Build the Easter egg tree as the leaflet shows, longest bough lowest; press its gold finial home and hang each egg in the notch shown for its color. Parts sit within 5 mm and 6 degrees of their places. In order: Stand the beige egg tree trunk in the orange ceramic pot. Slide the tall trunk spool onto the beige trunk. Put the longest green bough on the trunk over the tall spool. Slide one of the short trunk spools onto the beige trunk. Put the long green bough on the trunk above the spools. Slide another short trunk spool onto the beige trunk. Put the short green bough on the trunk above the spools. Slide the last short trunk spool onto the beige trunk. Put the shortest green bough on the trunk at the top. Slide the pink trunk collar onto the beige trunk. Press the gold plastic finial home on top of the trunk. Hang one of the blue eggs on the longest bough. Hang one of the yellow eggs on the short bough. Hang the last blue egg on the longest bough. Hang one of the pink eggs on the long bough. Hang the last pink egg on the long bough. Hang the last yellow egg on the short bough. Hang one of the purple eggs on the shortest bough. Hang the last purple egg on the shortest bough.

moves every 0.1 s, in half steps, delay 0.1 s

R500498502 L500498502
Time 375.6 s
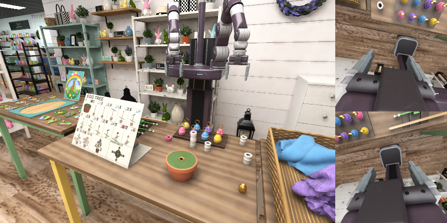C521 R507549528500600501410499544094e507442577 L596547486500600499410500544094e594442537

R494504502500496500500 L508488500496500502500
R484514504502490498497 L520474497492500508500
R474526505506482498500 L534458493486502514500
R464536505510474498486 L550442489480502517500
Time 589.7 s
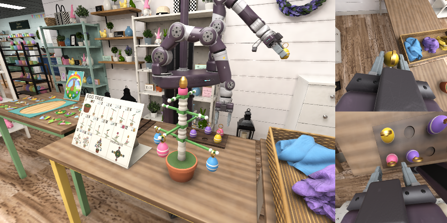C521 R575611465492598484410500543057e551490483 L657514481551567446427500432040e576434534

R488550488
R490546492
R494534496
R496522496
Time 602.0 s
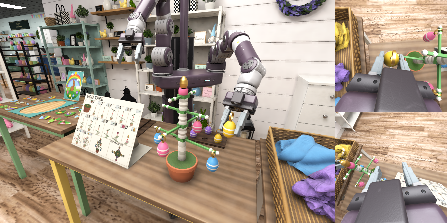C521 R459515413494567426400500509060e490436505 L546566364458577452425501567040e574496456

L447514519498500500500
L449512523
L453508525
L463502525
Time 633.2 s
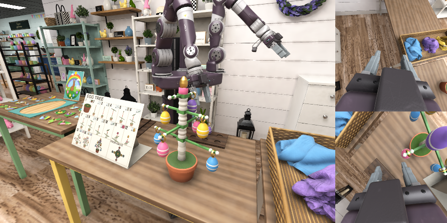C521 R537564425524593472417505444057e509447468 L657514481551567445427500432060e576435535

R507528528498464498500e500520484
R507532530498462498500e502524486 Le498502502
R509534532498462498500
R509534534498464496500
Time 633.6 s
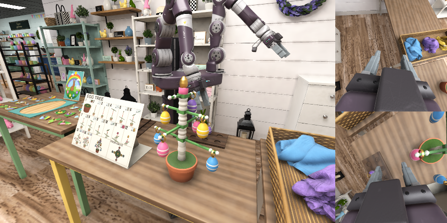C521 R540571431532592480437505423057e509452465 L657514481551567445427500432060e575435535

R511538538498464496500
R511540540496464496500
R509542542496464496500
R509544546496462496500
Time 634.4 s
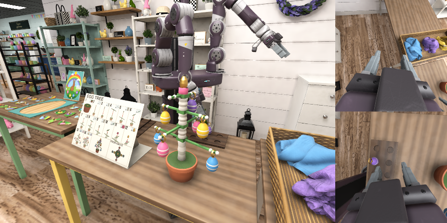C521 R545590450545589498489503401057e514470458 L657514481551567445427500432060e575435535

R509550550498464492500
R507550550498464492500
R505546546498468494500
R505538540498474494500
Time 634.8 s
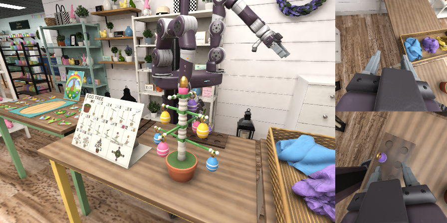C521 R547602461549586510517501402057e518482455 L657514481551567446427500432060e575435535

R503526528500480496500e508532502
R502516518500488498500
R500508510500494498500
hold
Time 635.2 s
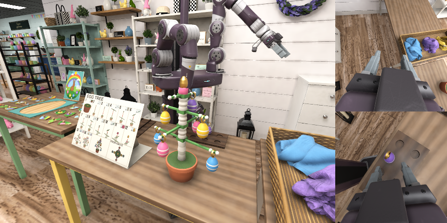C521 R548608467550585517533500405057e521490455 L657514481551567446427500432060e575436535

hold
R498498500
hold
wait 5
R508510504
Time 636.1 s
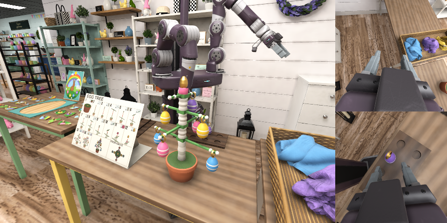C521 R548609467550585518533500406057e521491454 L657514481551567445427500432060e575436535

R518522508
R526532513
R530540515
R530542513
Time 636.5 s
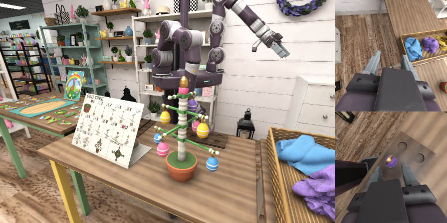C521 R553615469550585518534500406057e525495456 L657514481551567446427500432060e575436535

R524538511
R516528508
R510518506
R506510504
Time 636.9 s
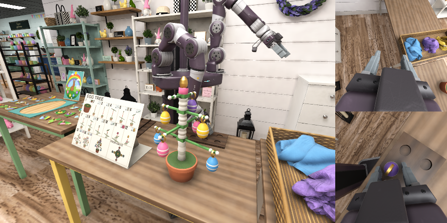C521 R558623471550585518533500406057e531504458 L657514481551567446427500432060e575436535

R504506502
hold
hold
R498500500500500500460
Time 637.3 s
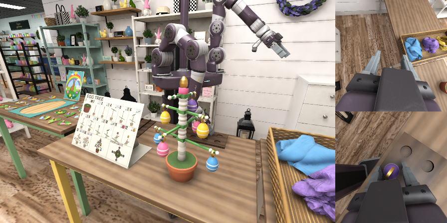C521 R559624472550585518533500406057e532506459 L657514481551567445427500432060e575436535

R498500500500500500460
R498498500500500500460
R498498502500500500490
R498496502500500500490
R498478500500500500490
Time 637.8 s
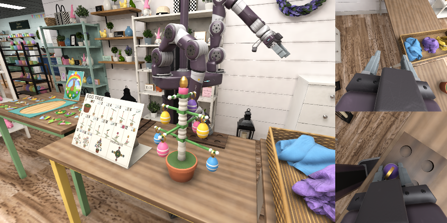C521 R559624472550585518533500406040e532506459 L657514481551567445427500432060e575436535

R500456500
R502436498
R506426490
R517432476500500498500
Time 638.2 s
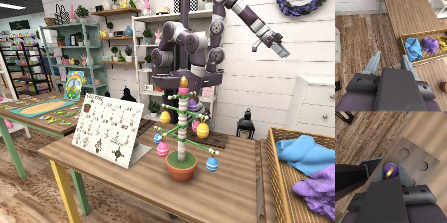C521 R559615471550585517533500406039e531497460 L657514481551567445427500432060e575436535

R527444461502500496500
R538452443502500496500
R548458427502502496500
R550458419502504494500
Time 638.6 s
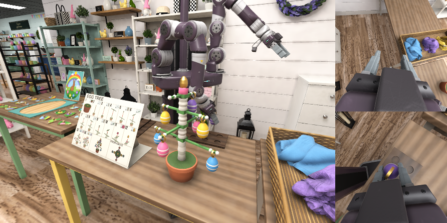C521 R565602463551584518533500406039e529485458 L657514481551567445427500432060e575436535

R548456415
R544452415500504494500
R538450415500504494500
R528448413500504496500
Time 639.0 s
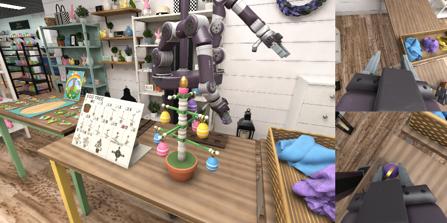C521 R576593444555582518531500405039e529480452 L657514481551567445427500432060e575436535

R518446410500504496500
R506444412500504496500
R496444412500506496500
R486446414500506498500
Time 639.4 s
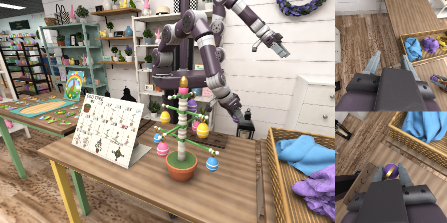C521 R580581424557580517528500404040e526477446 L657514481551567445427500432060e575436535

R476446413498504498500
R468446413498504498500
R462450417500506500500
R456452419498506500500
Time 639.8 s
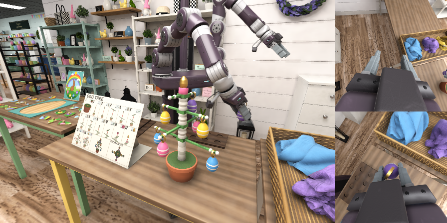C521 R575570404559580514525499403040e519476441 L657514481551567445427500432060e575436535

R450454419498506500500
R444458420498506502500
R438460424498504502500
R432462430498504502500
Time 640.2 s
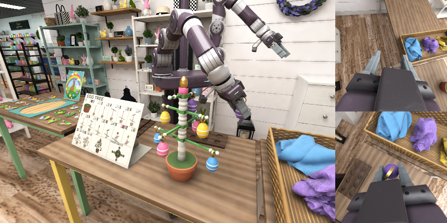C521 R564560386558580511520499402039e511479436 L657514481551567445427500432060e575436535

R428466434498506502500
R422470438500506502500
R415476444500506502500
R409482452498506502500
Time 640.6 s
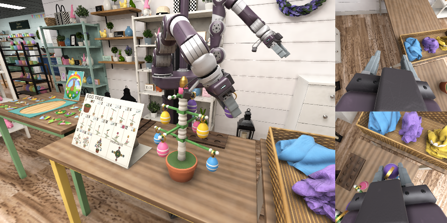C521 R548552370557581509517499401039e503485430 L656514481551567445427500432060e575436535

R405486461498506502500
R399490471500506504500
R397496479500506504500
R396502489500506504500
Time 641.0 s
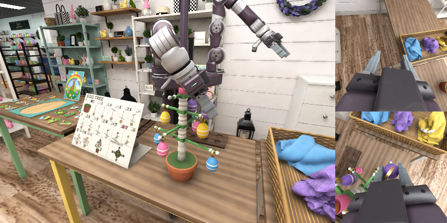C521 R527549361556583506512499401039e492493426 L656514481551567445427500432060e575436535

R400504495500506504500
R408506502500506504500
R424508506500504504500
R446504507500504502500
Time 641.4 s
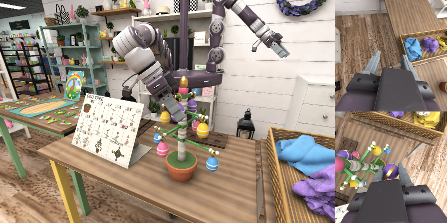C521 R504550359554584503507499400039e480496425 L656514481551567445427500432060e575436535

R464502503500502502500
R484500504
hold
hold
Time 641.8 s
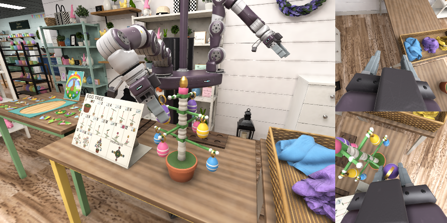C521 R496551360553585503505500400039e476497426 L656514481551567446427500432060e575436535

hold
R500498502
hold
hold
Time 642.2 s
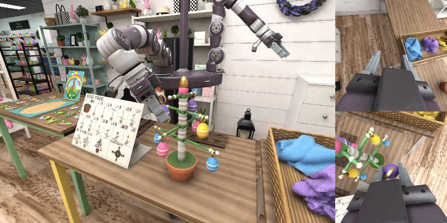C521 R496551360553585503506500400039e476497426 L656514481551567446427500432060e575436535

hold
hold
hold
R502500518
R503504536
